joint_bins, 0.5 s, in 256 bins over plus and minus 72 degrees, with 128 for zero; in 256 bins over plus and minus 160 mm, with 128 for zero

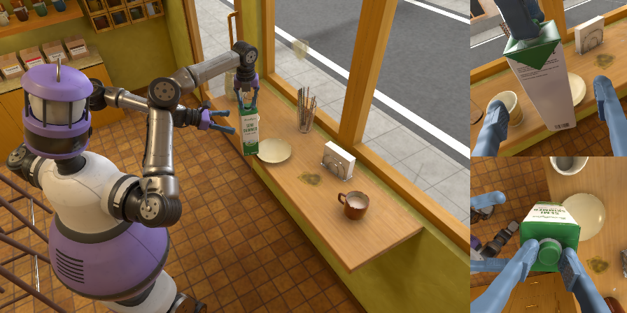R joints 125 -22 125 62 53 91 128, 597 -293 271, -1 1 -100, 39 -92 -1, 25. L joints 101 -1 -105 84 -145 27 -104, 550 -231 205, 53 -76 -38, -82 -57 0, 100. Torso joints 314. Camera -317 -719 1013, 62 34 -71, 41 -91 -9

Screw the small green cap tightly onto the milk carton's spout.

128 128 128 128 128 128 128 50 127 124 127 121 129 125 126 255 128
